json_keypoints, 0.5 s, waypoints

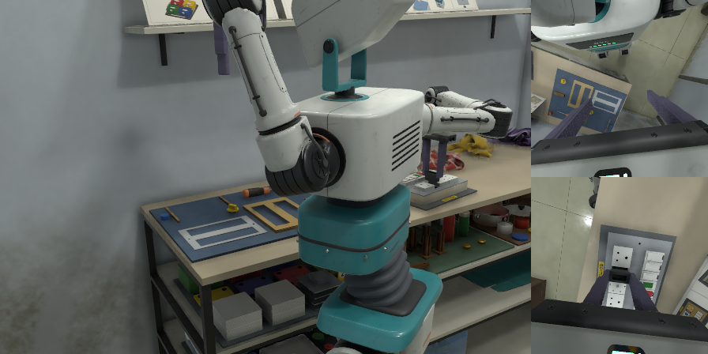R 61 -697 93, 0 0 -100, 93 -37 0, 46. L 303 36 518, 0 0 -100, 0 100 0, 128. Base. Camera -382 995 634, 53 -79 -31, -84 -54 -4
{"right": {"points": [60.4, -696.8, 213.1, 30.0, -684.6, 93.1, 91.2, -708.8, 93.2]}, "left": {"points": [302.4, 36.6, 637.6, 302.7, 110.5, 517.5, 302.6, -37.5, 517.6]}, "base": [0.0, 0.0, 0.000]}

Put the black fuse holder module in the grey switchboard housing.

{"right": {"points": [61.2, -696.0, 201.3, 35.4, -685.6, 81.3, 87.4, -706.2, 81.4]}, "left": {"points": [302.5, 36.6, 637.5, 302.7, 110.5, 517.5, 302.6, -37.5, 517.5]}}
